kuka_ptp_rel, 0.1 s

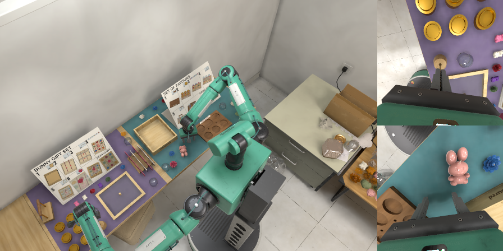R joints 98 36 -125 119 -99 61 -61, 461 -154 31, -1 0 -100, 59 81 -1, 60. L joints 95 83 -107 96 89 -78 73, 495 584 103, -1 0 -100, 87 -49 0, 2. Torso joints 652. Base. Camera -147 519 1630, 36 -40 -84, -77 -64 -2

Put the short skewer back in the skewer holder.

R: PTP_REL {A1 0.43, A2 0.02, A3 1.05, A4 0.55, A5 0.75, A6 0.96, A7 6.10}
R: GRIP(100.3)
L: GRIP(0.0)
